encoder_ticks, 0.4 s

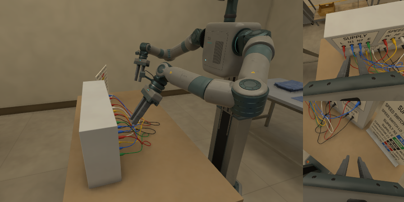R joints 9 65 -4 125 70 -88 5, 493 -420 244, 30 18 -94, 50 -87 -1, 34. L joints 66 44 -76 117 40 -82 70, 672 208 248, 57 -1 -82, -1 -100 0, 26. Torso joints 906. Base. Camera 825 902 646, -30 -87 -40, -95 32 1
2147,2786,1997,3473,2847,1052,2108,34,2796,2551,1185,3374,2507,1118,2843,26,906,0,0,2048

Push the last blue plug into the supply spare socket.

2146,2787,1998,3474,2848,1052,2108,34,2790,2510,1186,3242,2504,1185,2781,26,906,0,0,2048
